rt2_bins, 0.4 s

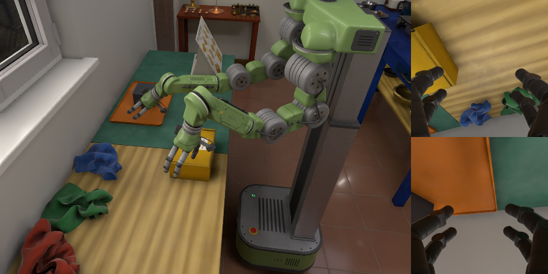R 770 -31 74, 72 -14 -68, 19 98 -1, 72, tips 18 -44 146, 18 44 147, -18 44 146, -18 -44 146. L 472 399 171, 26 0 -97, 33 94 9, 101, tips 18 58 146, 18 -58 146, -18 -58 146, -18 58 146. Base. Camera 308 1138 877, 9 -78 -62, -99 -13 2

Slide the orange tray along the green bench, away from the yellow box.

0 136 128 106 128 128 128 110 128 128 128 128 128 128 128 128 128 128 128 128 128 128 128 128 128 128 51 128 128 128 128 128 128 128 128 128 128 128 128 128 128 128
